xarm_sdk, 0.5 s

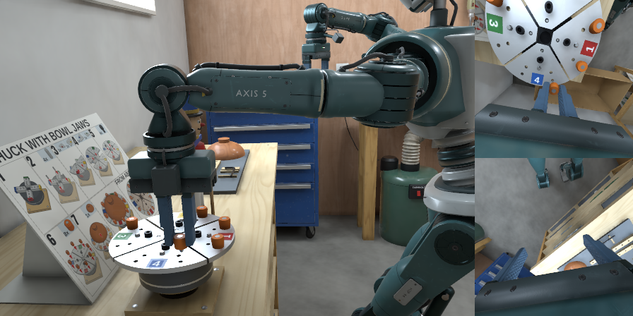R 402 -108 283, 0 0 -100, 0 100 0, 110. L 201 745 149, 0 0 -100, -87 -50 0, 19. Base. Camera -191 1112 403, 59 -77 -26, -80 -60 -6
right.set_servo_cartesian([402.4, -108.2, 283.0, 180.0, 0.0, 179.8])
right.set_gripper_position(850)
left.set_servo_cartesian([201.5, 745.3, 149.4, -179.9, 0.1, -59.9])
left.set_gripper_position(145)
base.move(0.0, 0.0, 0.0)

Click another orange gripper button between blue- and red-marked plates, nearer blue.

right.set_servo_cartesian([402.1, -108.2, 283.1, 180.0, 0.0, 179.8])
left.set_servo_cartesian([202.4, 745.6, 140.6, -179.8, 0.1, -60.0])
left.set_gripper_position(0)
base.move(0.3, -0.1, 0.0)
